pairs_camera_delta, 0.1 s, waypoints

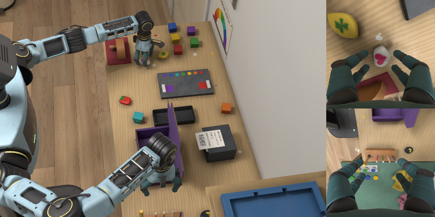R -10 238 1352, -2 59 80, 99 -12 12, 70, tips 19 -43 131, 19 43 131, -19 43 131, -19 -43 131. L -85 -226 1980, -3 60 80, -32 75 -57, 50, tips 19 33 131, 19 -33 131, -19 -33 131, -19 33 131. Base. Camera 1492, 2 -59 -80

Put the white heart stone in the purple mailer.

R: position x=+0 y=+0 z=+0 thumb thumb_x=+0 thumb_y=+0 thumb_z=+0 index index_x=+0 index_y=+0 index_z=+0 middle middle_x=+0 middle_y=+0 middle_z=+0 ring ring_x=+0 ring_y=-1 ring_z=+0 | L: position x=+0 y=+10 z=+13 rotation rx=+0.3 ry=+0.6 rz=+0.0 grip=+1 thumb thumb_x=+0 thumb_y=+1 thumb_z=+0 index index_x=+0 index_y=-2 index_z=+0 middle middle_x=+0 middle_y=+0 middle_z=+0 ring ring_x=+0 ring_y=+1 ring_z=+0 | base forward=+0 left=-1 turn_left=+0.0
